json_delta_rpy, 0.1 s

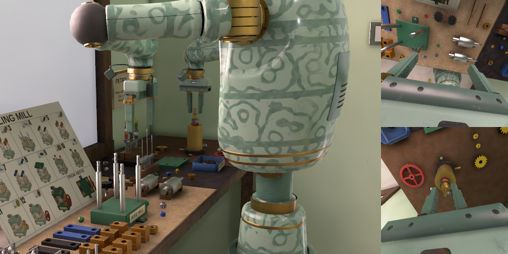R 419 -477 167, 0 0 -100, 100 0 0, 30. L 346 118 220, 1 1 -100, 2 -100 -1, 110. Base. Camera -320 1423 491, 36 -91 -19, -93 -37 1

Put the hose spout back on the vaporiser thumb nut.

{"right": {"position": {"x": 0.2, "y": -0.3, "z": 6.6}}}
